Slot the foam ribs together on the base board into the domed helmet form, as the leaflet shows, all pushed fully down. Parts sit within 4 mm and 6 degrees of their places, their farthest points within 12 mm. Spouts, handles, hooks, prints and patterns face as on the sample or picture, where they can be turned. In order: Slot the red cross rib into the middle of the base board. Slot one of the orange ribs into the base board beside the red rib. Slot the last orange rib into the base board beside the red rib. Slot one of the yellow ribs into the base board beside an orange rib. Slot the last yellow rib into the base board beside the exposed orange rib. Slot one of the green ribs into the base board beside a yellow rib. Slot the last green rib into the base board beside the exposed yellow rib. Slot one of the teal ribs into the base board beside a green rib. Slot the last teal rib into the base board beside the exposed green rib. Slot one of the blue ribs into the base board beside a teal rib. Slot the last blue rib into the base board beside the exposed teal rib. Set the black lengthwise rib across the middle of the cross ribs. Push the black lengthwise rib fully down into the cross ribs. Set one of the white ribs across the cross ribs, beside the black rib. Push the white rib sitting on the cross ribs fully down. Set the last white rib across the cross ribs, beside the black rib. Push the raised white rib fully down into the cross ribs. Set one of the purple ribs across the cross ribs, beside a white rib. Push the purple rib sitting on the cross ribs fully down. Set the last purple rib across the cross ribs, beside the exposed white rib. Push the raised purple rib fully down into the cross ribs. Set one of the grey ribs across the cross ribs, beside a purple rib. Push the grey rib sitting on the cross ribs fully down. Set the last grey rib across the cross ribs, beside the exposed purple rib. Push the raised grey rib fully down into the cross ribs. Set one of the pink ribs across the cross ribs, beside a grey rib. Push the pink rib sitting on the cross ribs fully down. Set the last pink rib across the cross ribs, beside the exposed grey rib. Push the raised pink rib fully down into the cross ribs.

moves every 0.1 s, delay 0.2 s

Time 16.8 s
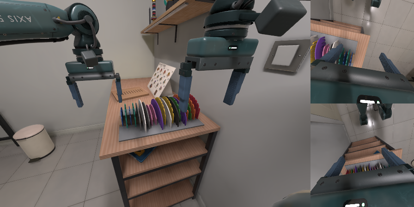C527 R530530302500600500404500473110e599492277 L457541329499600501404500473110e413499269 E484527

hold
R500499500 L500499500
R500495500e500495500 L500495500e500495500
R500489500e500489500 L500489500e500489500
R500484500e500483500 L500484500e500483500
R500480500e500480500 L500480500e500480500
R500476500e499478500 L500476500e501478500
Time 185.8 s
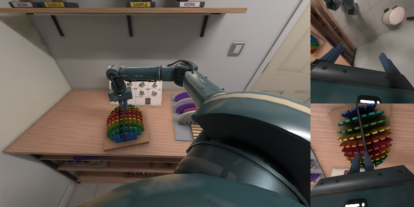C541 R455609360500600501403500478013e530549349 L400535212499600500429500429110e399516145 E455541

R501517500
R501511500
hold
R501508499
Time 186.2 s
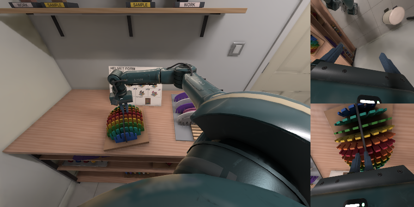C541 R455613360499600501402499478013e530551349 L400535212499600500429500429110e399516146 E455541

hold
hold
R501499500
R503492500
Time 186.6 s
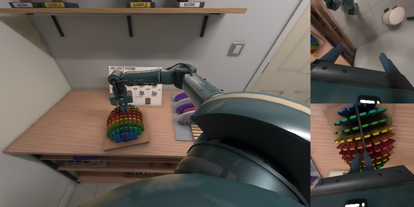C541 R455613360499600501402499478013e530551349 L400535212499600500429500429110e399516146 E455541

R513485501500503500500
R525483501500507500500
R533488501500512500500
R536495501500516500500
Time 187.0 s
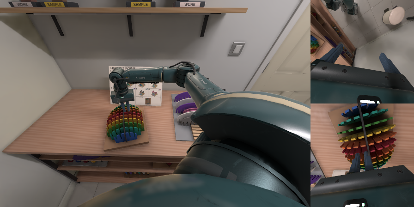C541 R461608360500600501402500482013e536549349 L400535212499600500429500429110e399516145 E455541

R536500502499518500500
R537501502499519500500
R537500502500519500500
R537500501500519500500
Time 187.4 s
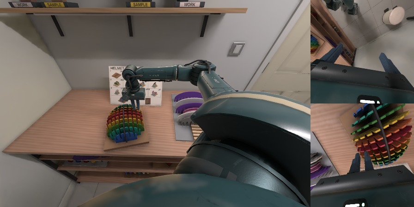C541 R476607361500600500400500507013e551548348 L400535212499600500429500429110e399516145 E455541

R537500501500518500500
R537500502499518500500
R537500502500518500500
R537500502500518500500
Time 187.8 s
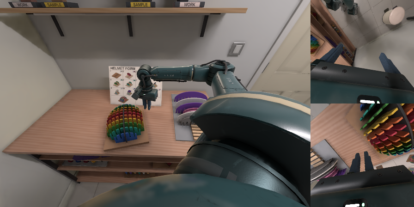C541 R492607361499600500406499534013e566547344 L400535212499600500429500429110e399516145 E455541

R538500502500519500500
R537500502499519500500
R537500502500519500500
R537500502500518500500
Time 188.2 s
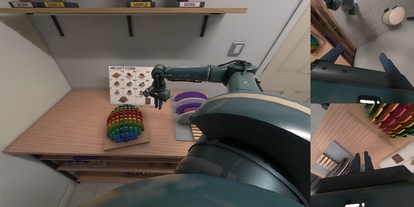C541 R508607362499600500419499559013e579545337 L400535212499600500429500429110e399516145 E455541

R538500501500518500500
R537500501500518500500
R536500502500518500500
R536500502499518500500
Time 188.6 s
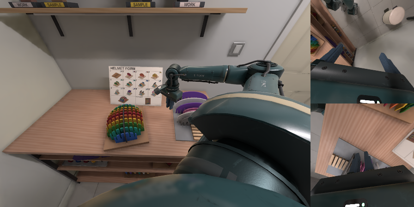C541 R525607363498600500441499581013e591542328 L400535212499600500429500429110e399516145 E455541

R537501501499518499500e520496479
R538500501500519499500e518498479
R537500502500519500500
R537500502500518500500
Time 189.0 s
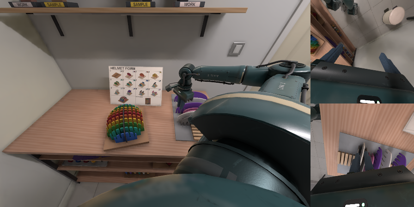C541 R539607364499600500462500592013e599540319 L400535212499600500429500429110e399515145 E455541

R537501501500518500500
R537500501500518500500
R537500502500518500500
R536501502500517500500
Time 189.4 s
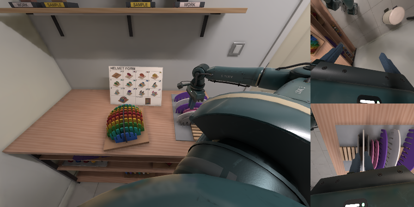C541 R555608365498600500488500599013e605538310 L400535212499600500429500429110e399516145 E455541

R529507501500511500500
R521512501
R511512501
R504508500
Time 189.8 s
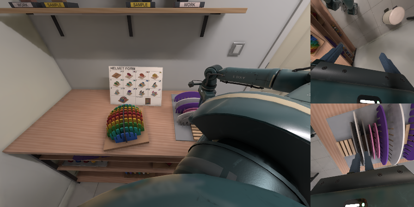C541 R567611366498600500505501600013e608536304 L400535212499600500429500429110e399516145 E455541

hold
hold
hold
R500505499500499499500e500505501
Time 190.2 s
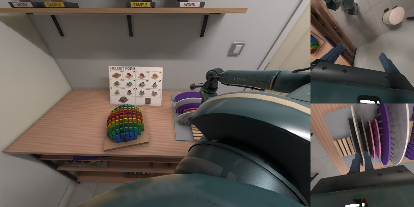C541 R568613366498600500505501600013e608536304 L400535212499600500429500429110e399516145 E455541

R500510498e500505501
R500514498e498501504
R500516499e498499504
R500513500
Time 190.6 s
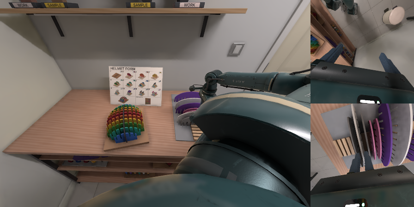C541 R568617365499600499504501600013e608537305 L400535212499600500429499429110e399516145 E455541

R500508500
hold
R500501500
R500501500500500500487
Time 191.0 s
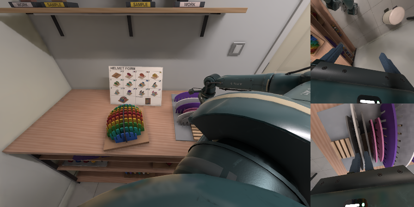C541 R568620365499600500504501600013e607537306 L400535212499600500429500429110e399516145 E455541

hold
hold
hold
hold
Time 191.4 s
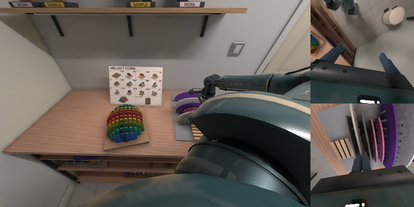C541 R568620365499600500504500600004e607537306 L400535212499600500429499429110e399516145 E455541

hold
R500492500
R499484500
R495476500
R488470500
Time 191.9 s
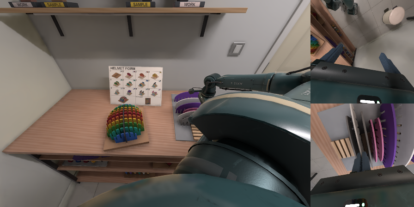C541 R568617365499600500504500600003e607537305 L400535212499600500429499429110e399516145 E455541

R477464501e499503503
R467461502e495506511
R462460503
R461461502
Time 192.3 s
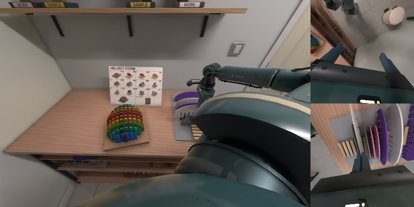C541 R557600365499600500503500600003e607538307 L400535212499600500429499429110e399516145 E455541

R461466501
R461472500
R464481500500494501500
R467489499500488501500
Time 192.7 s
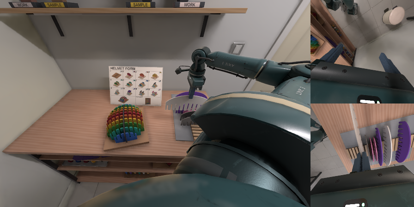C541 R543588366500600500503500600003e601539317 L400535212499600500429499429110e399516145 E455541

R469495498500484500500
R468498497500483500500
R469499498500482500500
R469499498500482500500
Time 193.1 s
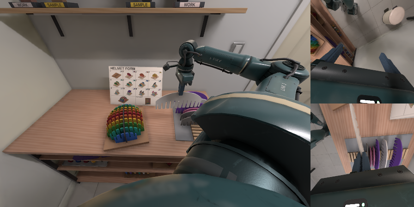C541 R529584365499600500482500598003e594540325 L400535212499600500429499429110e399516145 E455541

R469500498500481500500
R469500497500482500500
R468499497500482500500
R469499498500482500500
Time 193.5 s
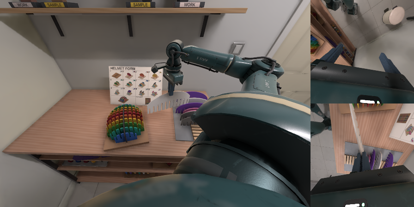C541 R516584363500600500456500590003e585542333 L400535212499600500429499429110e399516145 E455541

R468499498500481500500
R469499498500482500500e475500515
R469499497500482500500e475498514
R469499497500482501500
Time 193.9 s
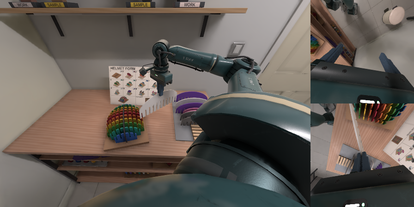C541 R501584362500600500431500572003e574543340 L400535212499600500429499429110e399516145 E455541

R469499497500482500500
R469499498500481500500
R469500498500481500500
R469499498500482500500
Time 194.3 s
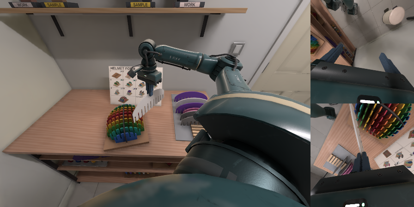C541 R489583361500600500416500553003e562543345 L400535212499600500429499429110e399516145 E455541

R469499497500482500500
R469499497500482500500
R469500497500482500500
R468499497500482501500
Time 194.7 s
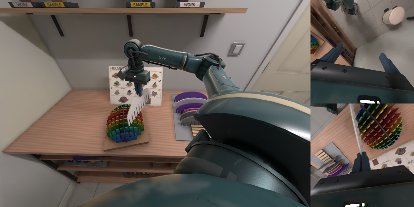C541 R476583360501600500404501529003e549543348 L400535212499600500429499429110e399516145 E455541

R469499498500482501500
R469499498501481500500
R469499497501482500500
R469499497500482500500
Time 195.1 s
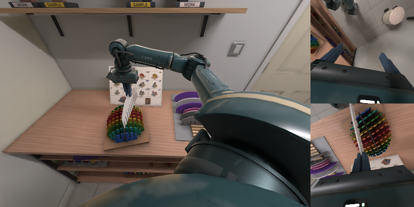C541 R463582359500600500400500502003e536543349 L400535212499600500429499429110e399516145 E455541

R469501498500484500500
R471504498500488500500
R480508498500494500500
R489510499
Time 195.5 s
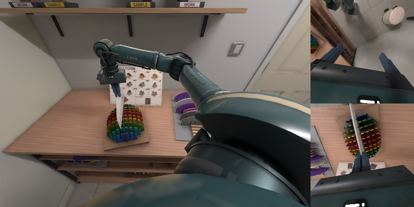C541 R450583357501600500402501479003e523542348 L400535212499600500429499429110e399516145 E455541

R496508500
R499504500
R500502500
R500501500
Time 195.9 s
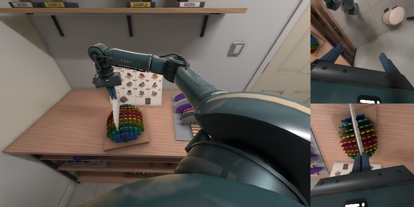C541 R447586357501600500403501477003e521544347 L400535212499600500429499429110e399516145 E455541

hold
hold
R500504501500499501500
R500509502
R500511502
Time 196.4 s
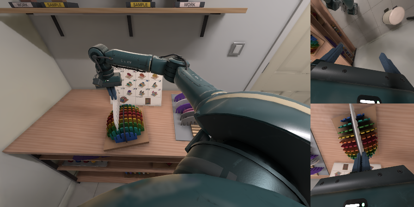C541 R447587357500600500403500477003e521544348 L400535212499600500429500429110e399516145 E455541

R500512501
R500517500
R501524500
R501530500
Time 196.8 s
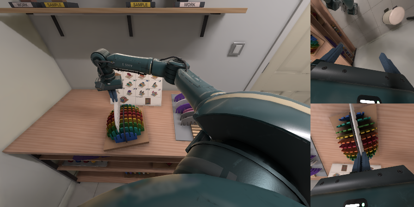C541 R446593358499600500403500477003e521546348 L400535212499600500429500429110e399516146 E455541

R501532500
R501531500
R501528500
R501525500
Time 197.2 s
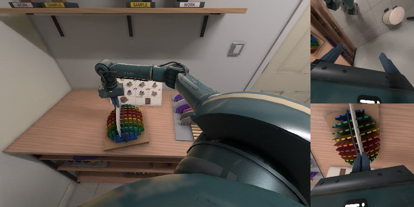C541 R447603358499600500403499477003e522551347 L400535212499600500429500429110e399516145 E455541

R501522500
R501515500
hold
hold
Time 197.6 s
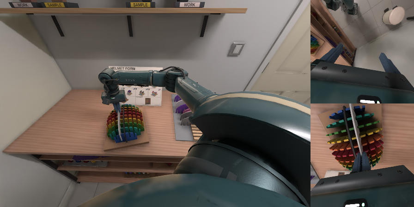C541 R447611358499600500403499477003e522555347 L400535212499600500429500429110e399516145 E455541

hold
R501502500500500499510
hold
hold
hold
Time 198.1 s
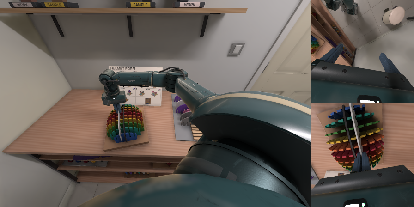C541 R447612358500600500403500477011e522555347 L400535212499600500429500429110e399516145 E455541

R500498500
R499487500
R498477499
R494480498
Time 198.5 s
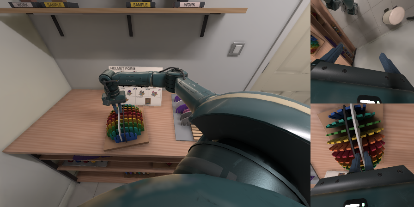C541 R447610358500600500403500477013e522554347 L400535212499600500429499429110e399516145 E455541

R491492498
R493503498
R498511500
R500517500
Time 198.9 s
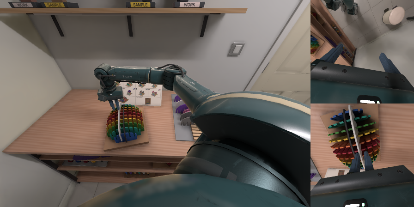C541 R444606357500600500403500477013e519552346 L400535212499600500429499429110e399516145 E455541

R500519500
R501520500
R501519500
R500512500
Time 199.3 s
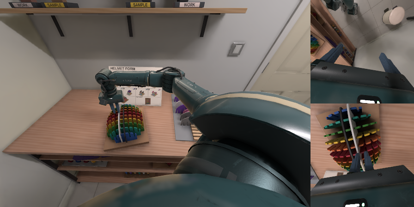C541 R444613357500600500403500477013e519555346 L400535212499600500429500429110e399516145 E455541

R500509500
hold
hold
R501500500
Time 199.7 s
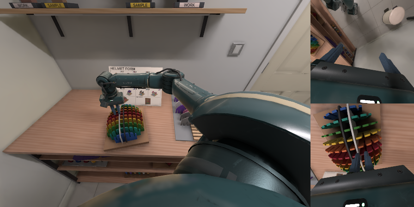C541 R444613357500600500403500477014e518556346 L400535212499600500429500429110e399516146 E455541

R503493501
R513485504500503501500
R525481508500507501500
R535487512500512500500
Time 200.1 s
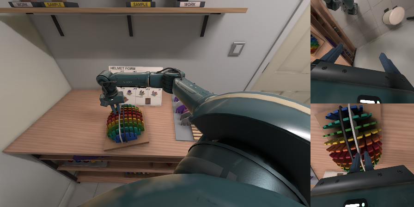C541 R446611358500600500402500478013e522554346 L400535212499600500429500429110e399516145 E455541

R540495514500516500500
R542500513499518500500
R542500513499519500500
R541500513500519500500
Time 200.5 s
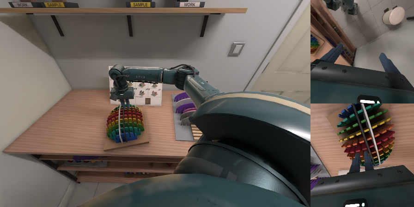C541 R462607363500600500400500500013e537553349 L400535212499600500429500429110e399516145 E455541

R542500514500519500500
R542500514500518500500
R543500514500518499500
R541500513500518499500
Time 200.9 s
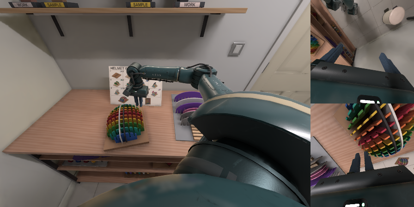C541 R480607369499600500404499528013e553552347 L400535212499600500429500429110e399516145 E455541

R541500514500519500500
R541500514500519500500
R543500514500519500500
R542500513500518500500
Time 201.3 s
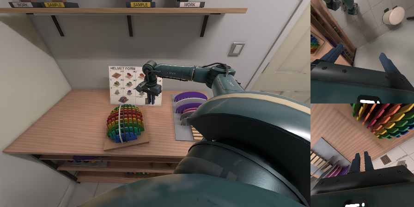C541 R498607375499600500415500553013e567550343 L400535212499600500429500429110e399516145 E455541

R541500513500518500500
R542500514500518500500
R543500514500519500500
R542500513500518500500
